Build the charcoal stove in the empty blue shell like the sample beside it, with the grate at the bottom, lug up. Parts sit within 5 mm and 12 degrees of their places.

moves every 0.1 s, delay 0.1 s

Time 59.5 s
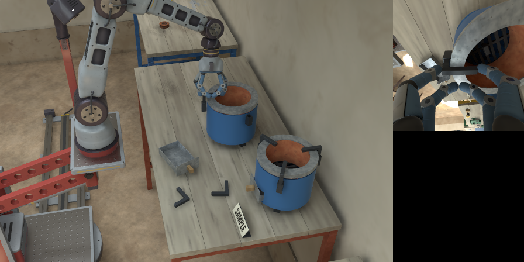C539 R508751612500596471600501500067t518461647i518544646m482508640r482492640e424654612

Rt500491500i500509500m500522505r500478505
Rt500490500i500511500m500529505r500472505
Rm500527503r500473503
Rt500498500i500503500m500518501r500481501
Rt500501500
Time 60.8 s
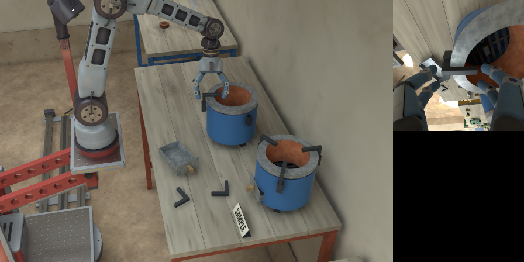C539 R508751612499596471600501500082t518452647i518550646m482547647r482453647e424654612

R500479499
R502472492501496500500
R504472483502490501500
R507482468503481501500
R509495455504474501500
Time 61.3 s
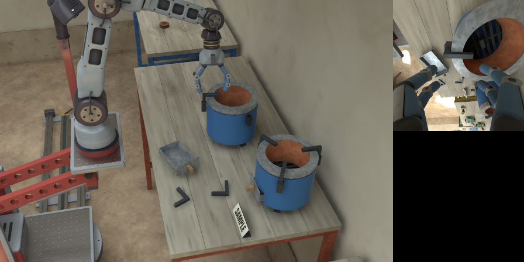C539 R509741609501596472600501507080t518452647i518548646m482547647r482453647e420653610

R512508443506468501500
R513516437506464502500
R514521434506462504500
R514522435505461504500
R515523435504461505500
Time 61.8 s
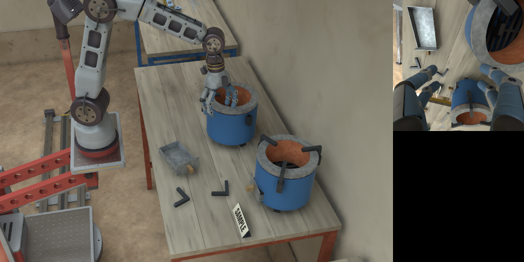C539 R516746578509599488577501564079t518452647i518548646m482547647r482453647e421653602

R514523435503461505500
R515527437503462506500
R513532441502465506500
R512543451501470506500
R509552462500476504500
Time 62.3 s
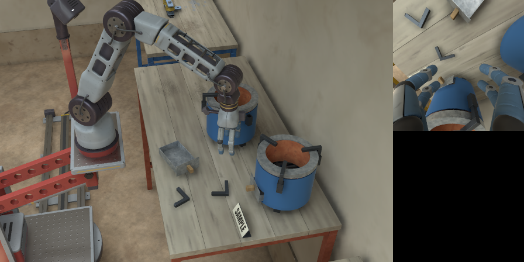C539 R523760547504600500523500597079t518452647i518548646m482547647r482453647e439661586

R506557475500484503500
R503554485499491501500
R502543494499496500500
R500529498499498500500
R500515500
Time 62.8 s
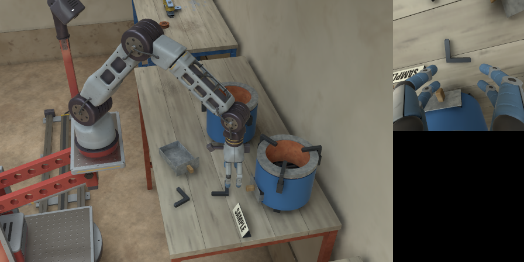C539 R525785537500600500502500600079t518452647i518548647m482547647r482453647e454673575

hold
hold
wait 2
R500507500
R500516500
R500523500
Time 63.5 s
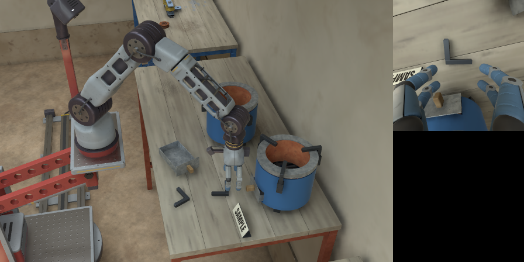C539 R525788537500600500501500600079t518452647i518548646m482547647r482453647e455674574

R500524501
R500521501
R500514500
R500507500
hold
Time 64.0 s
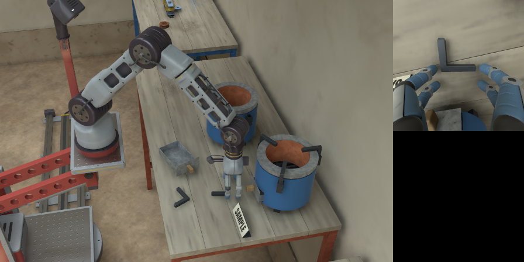C539 R525799537500600500501500600079t518452647i518548647m482547647r482453647e459678572

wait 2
Rt500501500i500498500m500498500r500502500
Rt500504500i500494500m500495500r500505500
Rt500508500i500491500m500491500r500509500
Rt500510500i500489500m500488500r500511500
Rt500510500i500488500m500488500r500511500
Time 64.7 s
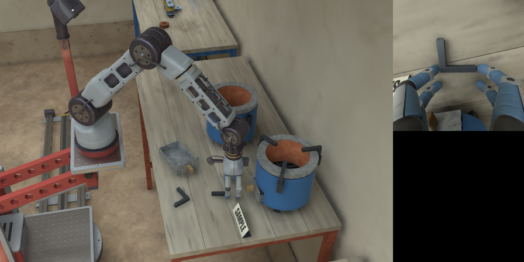C539 R525799538500600500501500600068t518458647i518542646m482542646r482459647e460679572

Rt500500499i500499500m500493500r500507500
Rt500506499i500489499m500495499r500507499
Rt500513498i500479497m500486497r500515497
Rt500519496i500472494m500479494r500520494
hold
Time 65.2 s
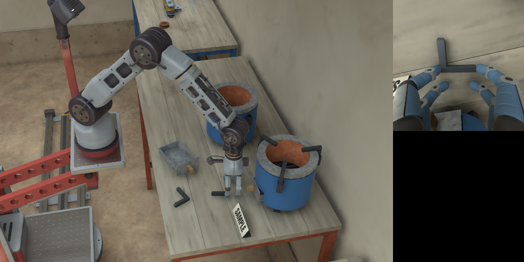C539 R525799538500600500501500600063t518461646i518540646m482526645r482476645e460679572

Rt500523496i500468493m500487497r500513496
Rt500522496m500494499r500506499
hold
R500499500
R500491500
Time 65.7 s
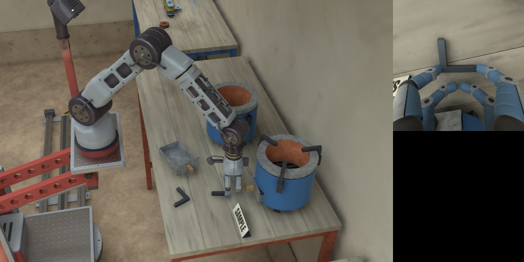C539 R525799538500600500501500600061t518462646i518540646m482510640r482491640e460679572

R500479500
R501463499
R501451500
R500441500
R502437502500501500500
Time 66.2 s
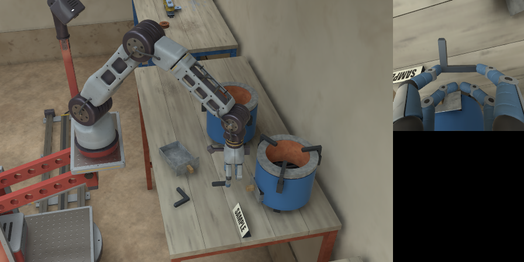C539 R525783537500600500501500600061t518462646i518540646m482510640r482491641e454674575

R506437508500502499500
R511440516500502498500
R519448527500503496500
R526459536500505494500
R532473545500506493500
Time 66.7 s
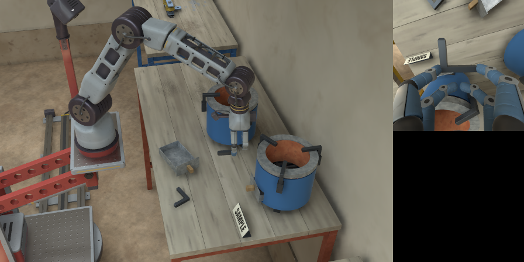C539 R531753546505600499505501600061t518462646i518540646m482510640r482491641e446666582

R536484549500506493500
R538493552500507492500
R537496552499507491500
R537498553499507491500
R538498553499507492500
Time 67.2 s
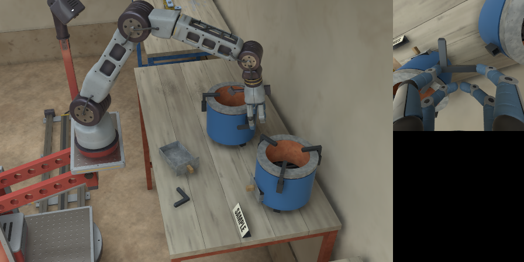C539 R548747568517599497516500599061t518462646i518540646m482510640r482491641e449665592

R538499553499507492500
R537501552498506492500
R536509551498506492500
R534519548498506492500
R526530538499505493500
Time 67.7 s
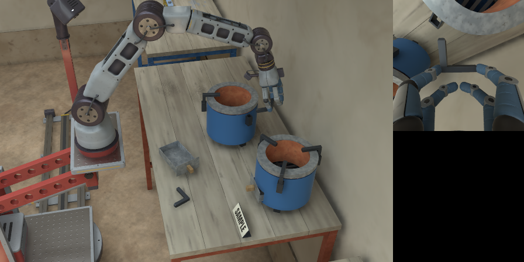C539 R570749597530595490529501596061t518462646i518540646m482510640r482491641e457670603

R518537526499503495500
R509533513
R504525505
R500512500
hold
